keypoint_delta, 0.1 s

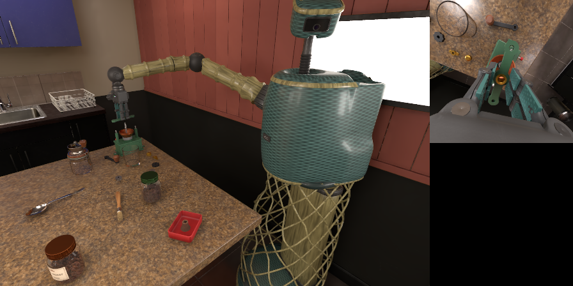R -536 409 1284, 0 100 -1, -78 0 63, 29. Base. Camera 637, 0 41 91, 100 0 0

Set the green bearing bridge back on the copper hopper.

R501514506490500503513500500 B500500500
